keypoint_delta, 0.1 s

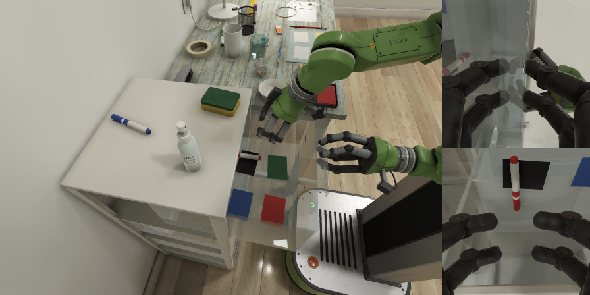R 92 489 403, -41 91 9, -22 -1 -98, 30, tips 18 -23 130, 18 23 131, -18 23 130, -18 -23 130. L 220 469 305, -97 8 22, -8 -100 2, 12, tips 18 14 145, 18 -14 145, -18 -14 145, -18 14 145. Camera 656, -5 82 57, 100 7 0

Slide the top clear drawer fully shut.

R529456493503500505501501496t500499500i500500500m500500500r500500500 L487498503501517499500493500t500482492i500529484m500529484r500476490
